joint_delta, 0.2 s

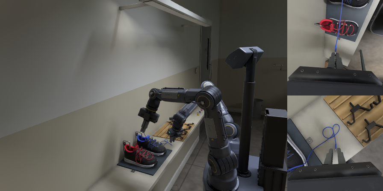R joints 9 34 37 117 -76 60 107, 457 -149 44, 34 -21 -92, -54 -84 0, 14. L joints -45 16 -30 87 -31 72 -62, 495 215 266, 31 23 -92, -94 -8 -34, 2. Torso joints 471. Base. Camera -37 1133 719, 48 -85 -23, -87 -48 -4

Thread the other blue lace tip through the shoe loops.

R498500500501499500502500 L500500500500500500500498 B500500500
